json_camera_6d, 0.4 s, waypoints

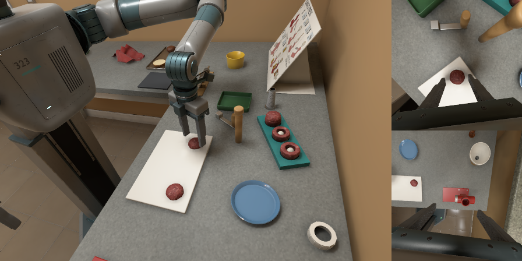R -266 158 231, 12 73 68, -39 66 -64, 128. L -6 22 742, 12 73 67, 68 43 -59, 70. Base. Camera 1420, -12 -73 -67
{"right": {"position": [-0.266, 0.158, 0.231], "rotation": [0.911, 0.190, -0.367, -0.395, 0.660, -0.639], "gripper": 0.128}, "left": {"position": [-0.006, 0.022, 0.742], "rotation": [0.719, -0.531, 0.449, 0.685, 0.430, -0.589], "gripper": 0.070}, "base": [0.000, 0.000, 0.000]}

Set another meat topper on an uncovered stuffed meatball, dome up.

{"right": {"position": [-0.266, 0.159, 0.231], "rotation": [0.911, 0.189, -0.367, -0.395, 0.659, -0.640], "gripper": 0.128}, "left": {"position": [-0.003, 0.036, 0.754], "rotation": [0.719, -0.530, 0.449, 0.684, 0.429, -0.590], "gripper": 0.070}, "base": [0.000, 0.000, 0.000]}
